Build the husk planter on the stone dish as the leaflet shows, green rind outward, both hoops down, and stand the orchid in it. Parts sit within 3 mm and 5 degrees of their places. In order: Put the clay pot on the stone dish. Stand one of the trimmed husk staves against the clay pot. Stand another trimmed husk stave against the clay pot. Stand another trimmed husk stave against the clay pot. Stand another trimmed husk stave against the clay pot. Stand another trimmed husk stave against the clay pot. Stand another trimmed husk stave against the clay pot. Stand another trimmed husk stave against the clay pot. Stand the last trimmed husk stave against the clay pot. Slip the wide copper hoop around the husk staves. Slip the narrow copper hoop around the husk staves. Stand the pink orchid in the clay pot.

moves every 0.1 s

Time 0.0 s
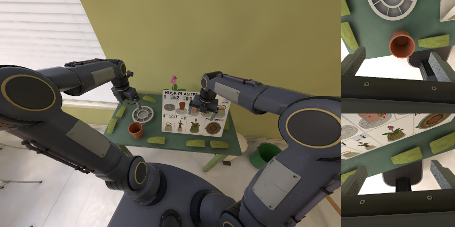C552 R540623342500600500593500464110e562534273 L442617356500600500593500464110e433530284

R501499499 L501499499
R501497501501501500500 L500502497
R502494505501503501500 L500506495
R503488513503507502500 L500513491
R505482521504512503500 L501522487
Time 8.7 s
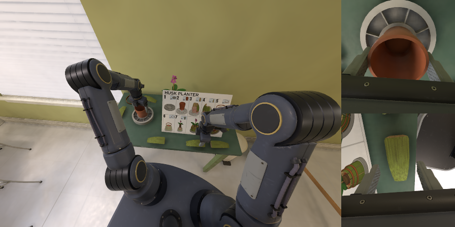C552 R544661324499600500493500400063e552538279 L445658382499600501593501464087e438547323

L501501499
L501500499
L501500499500500500500
hold
hold
L501498499
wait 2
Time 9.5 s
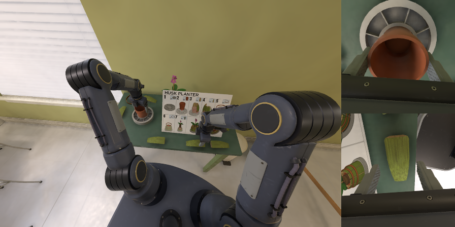C552 R544661324499600500493500400063e552538279 L445659382500600500593501464087e438547324

hold
L500498499500500500523
L500499499
hold
hold
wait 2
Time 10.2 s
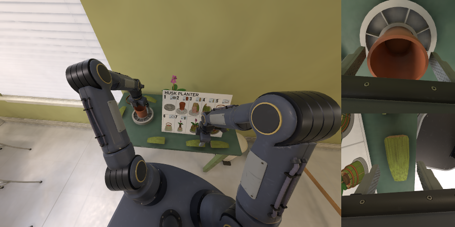C552 R544661324499600500493500400063e552538279 L445659382500600500593500464110e438547324

hold
R500501499 L501497499
R501504499 L501494499
R501510498500500499500 L501487499
R501516498 L501479498
R501521498 L501473498
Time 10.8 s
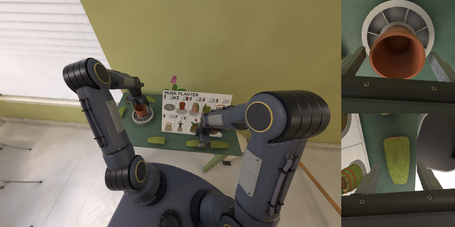C552 R544665324500600500493500400063e551540282 L445654382500600500593500464110e438545321

R501524499 L500472499
R501523499 L500476499
R500520499 L501484499
R500515499 L501491499
R500509499500500500478
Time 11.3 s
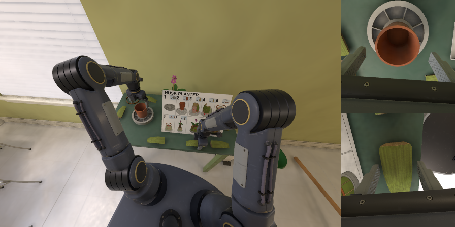C552 R545676323500600499493499400063e549546290 L445644382500600500593500464110e438542317

R501504499
hold
hold
hold
hold
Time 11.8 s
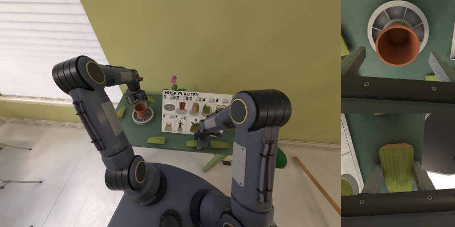C552 R545677324500600499493499400048e549547291 L445644382500600500593500464110e438542317

hold
R500497499 L503497496501499499500
R500493499 L506493493501498496460
R500485499501500500490 L511487486501495492460
R499477499501500501500 L518481478501492487460
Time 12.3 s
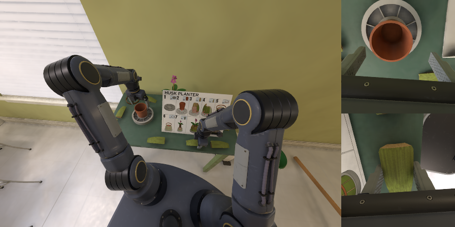C552 R545673323500600500493500400048e549545289 L448641379507600502595494469110e437540313

R493469502500499504500 L524473470501489482500
R486464506499498507500 L529468464501487477500
R477464510498497512500 L531466462500486475500
R468466514497496517500 L533464462498486474500
R462468518497495520500 L533463462497487474500
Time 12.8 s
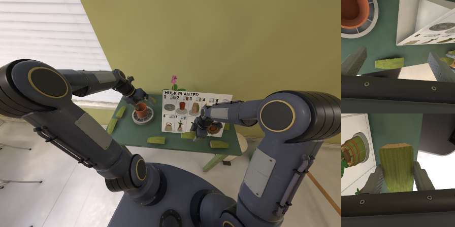C552 R533655329481598497499496400048e558539281 L463624361545589508589455491099e432532292

R458469520498495522500 L532463462496488474460
R455468520499495523500 L529465464495490476460
R456468519499495524500 L525469468495492479460
R456467521499495524500 L520475475496493483462
R457468520499495524500 L513484483497496488500
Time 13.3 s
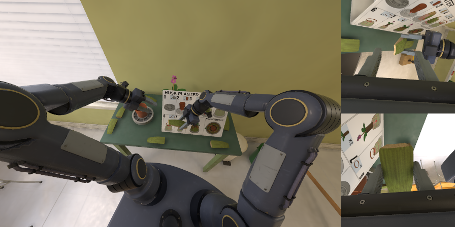C552 R511639340444583491510496401048e568544286 L476609346572568512567427509049e433528273

R460470518500496522500 L507491490498498493500
R465473516501497519500
R475479511501498514500
R483486507500499510500
R492493503500499505500
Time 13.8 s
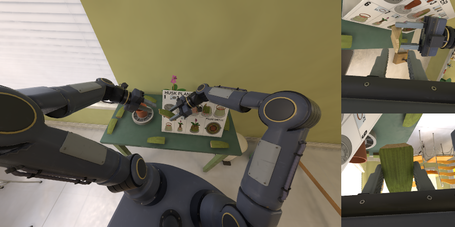C552 R497628347425565488515500401048e571551292 L477608344575565512564424510032e433528270

R497497500
R500499499500500501500
hold
hold
L503501499
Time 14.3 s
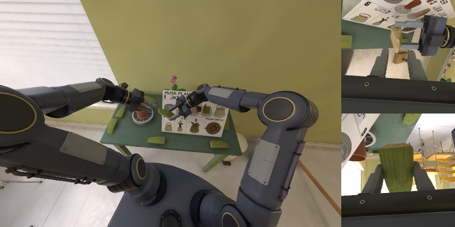C552 R496628347424564488516500401048e572552293 L477608344575565512564424510032e433528270

L505503500
L509506500500501500500
L513510501
L515512501500501500500
L515512501
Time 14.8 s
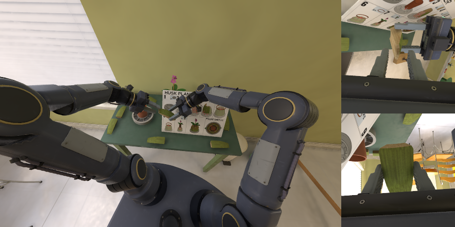C552 R496628347424564488515500401048e572552293 L482613345575565510564424510032e433528275

L512510500
L508506500500500500468
L504503499
hold
hold
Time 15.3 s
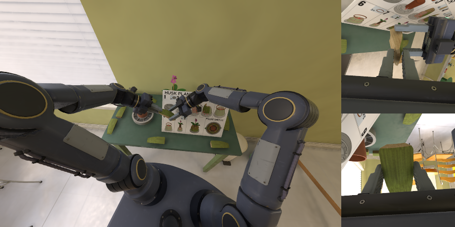C552 R496628347424564488516500401048e572552293 L485616345575565510564424510011e432529278

hold
L501499499
R500499499500500500515
hold
hold
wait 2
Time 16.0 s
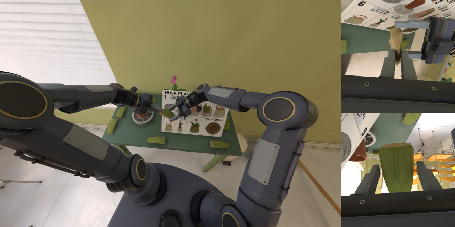C552 R496628347424564488516499401063e571552293 L485616345575565510564424510010e432529278

R503497499 L499498498
R507494500 L497496498
R514490500 L494494498
R522486501500500499500 L490491498500500501500
R532488499501501496500 L484490502499499502500
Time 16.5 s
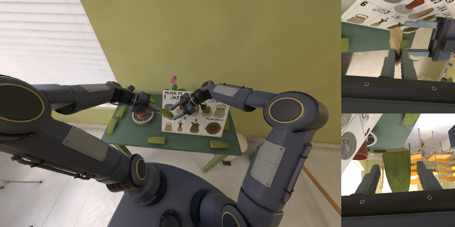C552 R503624348425565488515499401063e574550291 L482613345575566510565425510010e432529276

R539495494501501492500 L478490507497497505500
R544509488500501488500 L472495515495494508500
R548520484500502485500 L466499524493492512500
R550528481500503483500 L465504532492490515500
R550530480501503482500e505490484 L467507536492488516500
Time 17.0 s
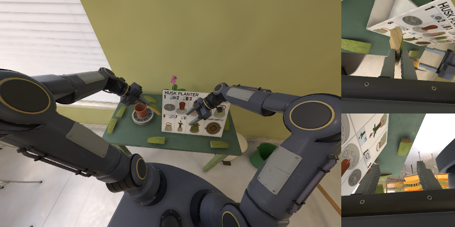C552 R526632341442581491511497401063e577544282 L466612357559580511576440527010e432529280

R550530480501503481500 L475510539492488516500
R552530480501503481500 L486512541493488515500
R551529480501503482500 L501514543494490514500
R552530479502503481500 L511516545494491514500
R552530479502503481500 L514519545495492514500
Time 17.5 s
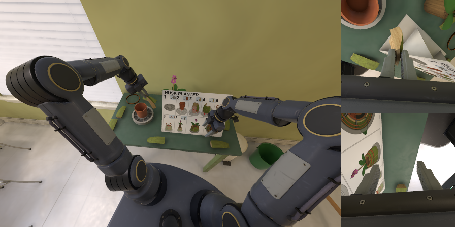C552 R553648331472596496504497400063e577539275 L463620380534594508581466548010e433534300

R551529480502504481500 L510521542498492515500
R548526481502504483500 L503524534500494514500
R543523483502503484500 L496526525500495512500
R532517487502502488500 L490526512500497508500
R520511491501501492500 L487525501501499504500
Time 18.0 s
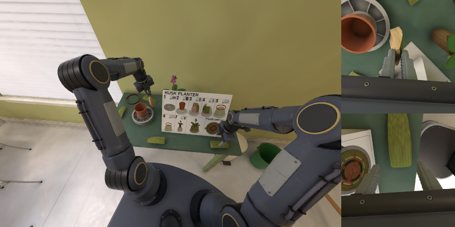C552 R574660322497600500498500400063e574538275 L462633393514599509582483555010e441541317

R511506495501501495500 L486523494501500502500
R504502498 L488519492
L492513493
L495508495
L497504496
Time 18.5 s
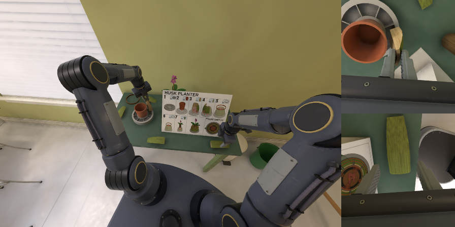C552 R576661322500600500497500400063e573538276 L457641391513599509582484555010e439543318

L499501498
hold
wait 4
L499500498
L498501497
L497502497500500499500
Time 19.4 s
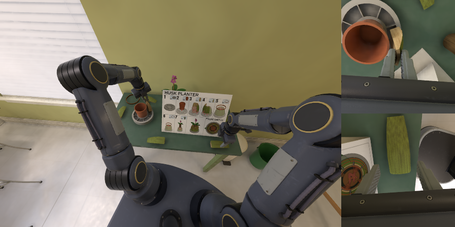C552 R576661322500600500497500400063e573538276 L456642390513599509582484555010e439543318

L497502497
L497503497
L498504497
L499505498
L500505499
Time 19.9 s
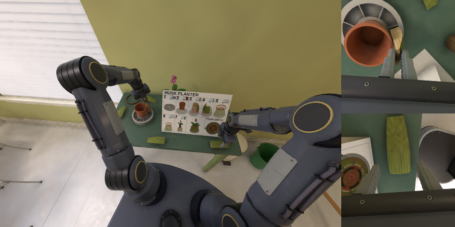C552 R576661322500600500497500400063e573538276 L455644389514599509582483555010e438543319

L500505499
L500505499
L501505499
L501505499
L501505499
